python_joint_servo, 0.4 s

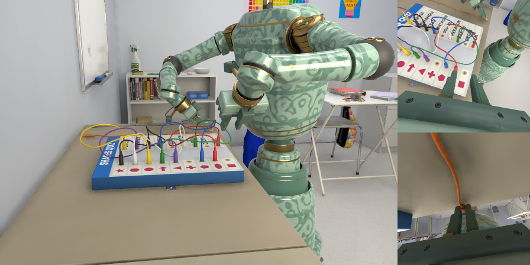R joints 74 31 -95 101 139 -99 109, 299 -86 24, -69 17 -71, -24 -97 0, 10. L joints 59 75 -53 90 157 -102 -58, 442 361 153, -10 -69 -71, -99 14 1, 30. Torso joints 262. Base. Camera 859 1096 359, -39 -88 -26, -91 40 1
right.servo_j([1.293, 0.546, -1.655, 1.758, 2.428, -1.730, 1.905])
right.gripper.move(0.010)
left.servo_j([1.036, 1.312, -0.931, 1.573, 2.736, -1.785, -1.012])
left.gripper.move(0.030)
torso.move(0.262)
base.move(0.000, 0.000, 0.000)

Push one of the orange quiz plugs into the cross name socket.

right.servo_j([1.492, 0.387, -1.669, 1.806, 2.538, -1.910, 1.972])
right.gripper.move(0.000)
